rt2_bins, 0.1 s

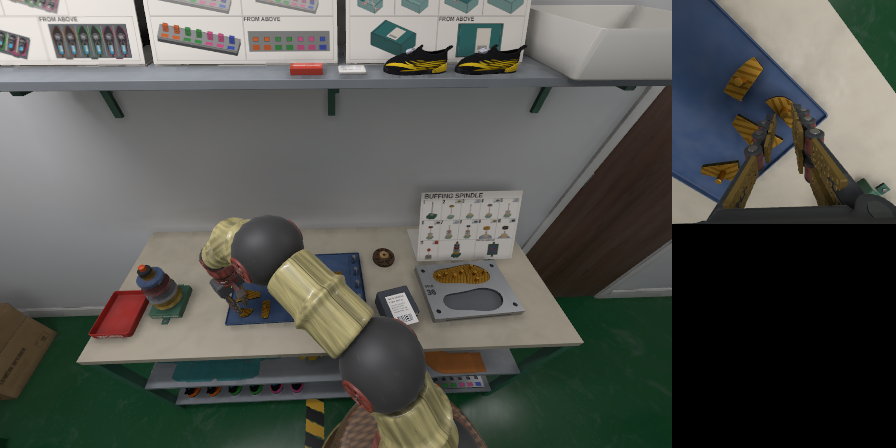R 598 355 66, -1 0 -100, -53 84 1, 21. Base. Camera 56 173 949, 67 -21 -71, -30 -95 1

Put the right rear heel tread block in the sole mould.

0 127 128 125 128 128 128 215 128 128 128
